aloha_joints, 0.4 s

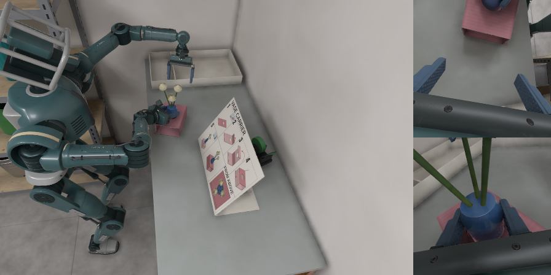R joints 87 3 -112 99 3 -51 -78, 484 188 94, 68 65 -34, 69 -73 -1, 55. L joints 109 51 -113 62 128 -92 -98, 527 354 166, -11 -39 -91, -96 28 0, 110. Torso joints 373. Base. Camera 498 -807 1018, 11 65 -75, 99 -10 6
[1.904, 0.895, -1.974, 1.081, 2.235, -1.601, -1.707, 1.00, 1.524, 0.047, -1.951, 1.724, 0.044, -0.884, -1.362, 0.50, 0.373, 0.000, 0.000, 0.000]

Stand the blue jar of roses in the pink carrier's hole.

[1.904, 0.895, -1.974, 1.082, 2.235, -1.601, -1.707, 1.00, 1.514, 0.046, -1.955, 1.718, 0.033, -0.883, -1.358, 0.69, 0.373, 0.000, 0.000, 0.000]
